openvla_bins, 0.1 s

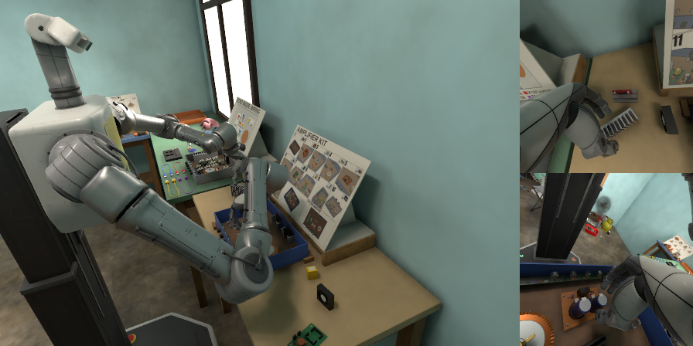R -48 184 1033, 8 88 47, -93 -10 35, 38, tips 14 23 134, 26 77 135, 7 78 135, -11 45 67. L -82 35 1300, -8 98 19, -53 12 -84, 50, tips 13 -17 134, 26 -84 135, 7 -84 135, -11 -44 71. Base. Camera 684, -8 -89 -44

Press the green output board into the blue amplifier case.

131 124 116 127 122 125 91 128 128 128 128 128 128 128 128 128 128 127 129 128 128 128 128 128 128 124 128 128 128 128 128 128 128 128 128 128 128 128 128 128 128
